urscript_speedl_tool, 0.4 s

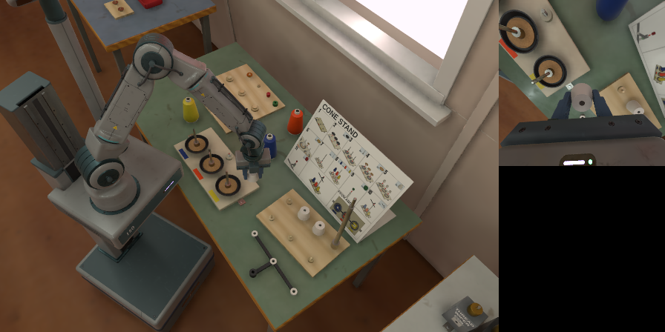R 10 1097 736, 1 100 2, 99 -1 11, 40. Base. Camera 1236, 0 82 58, 100 0 0

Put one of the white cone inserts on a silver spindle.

speedl(in_tool([0.070, -0.178, -0.047, 0.01, -0.02, 0.00]), a=5)
rq_move(186)
set_base([0.000, 0.000, 0.000])
